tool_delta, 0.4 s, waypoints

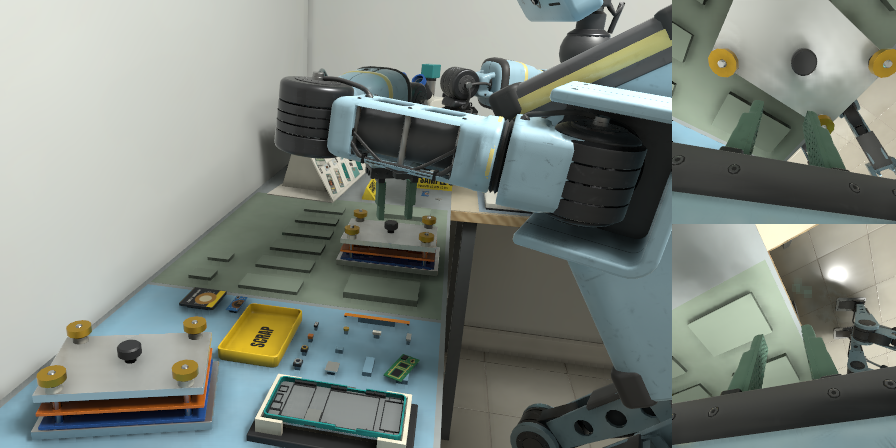R 287 337 1301, 0 100 0, 92 0 -40, 38. L 123 342 998, 1 100 0, 98 0 17, 44. Base. Camera 1221, 1 35 94, 100 -3 0

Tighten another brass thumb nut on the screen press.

R500500499500500500500 L488529500500499402500 B500500500
